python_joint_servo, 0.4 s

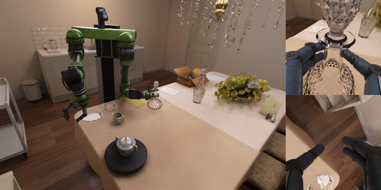R joints -26 71 41 16 -104 103, 737 71 243, 20 -36 -91, 24 -88 40, 32, tips 0 -25 146, 12 24 146, -12 24 147. L joints 24 -16 131 -80 -90 163, 169 498 163, -84 50 -21, 51 86 0, 30, tips 0 25 144, 12 -21 146, -12 -23 146. Torso joints 490. Camera 1352 495 735, -89 -8 -45, -11 99 5
right.servo_j([-0.457, 1.240, 0.709, 0.274, -1.809, 1.793])
right.gripper.move(0.032)
right.move_thumb(0.000, -0.025, 0.146)
right.move_index(0.012, 0.024, 0.146)
right.move_middle(-0.012, 0.024, 0.147)
left.servo_j([0.410, -0.277, 2.284, -1.392, -1.563, 2.837])
left.gripper.move(0.030)
left.move_thumb(0.000, 0.025, 0.144)
left.move_index(0.012, -0.021, 0.146)
left.move_middle(-0.012, -0.023, 0.146)
torso.move(0.490)

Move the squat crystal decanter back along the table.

right.servo_j([-0.457, 1.239, 0.711, 0.274, -1.810, 1.793])
right.gripper.move(0.033)
right.move_index(0.012, 0.023, 0.146)
right.move_middle(-0.012, 0.025, 0.147)
left.servo_j([0.228, -0.266, 2.275, -1.438, -1.654, 2.847])
left.gripper.move(0.015)
left.move_thumb(0.000, 0.002, 0.135)
left.move_index(0.012, -0.003, 0.139)
left.move_middle(-0.012, -0.004, 0.140)
